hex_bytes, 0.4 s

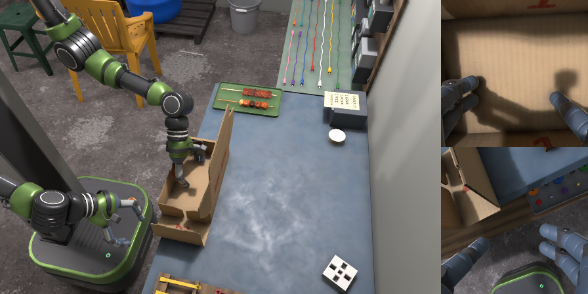R -279 867 391, 46 88 -11, -51 16 -85, 58, tips 0 -38 146, 12 37 146, -12 36 147. L -122 883 593, 22 97 -6, -37 3 -93, 84, tips 0 51 146, 12 -50 147, -12 -50 146. Base. Camera 1684, -3 79 61, 100 4 0

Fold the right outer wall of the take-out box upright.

78587CAEEA189FF97C9E580083F7FF8007D68098007D37FF80080080080080080054680080080080080080080080880F800800800
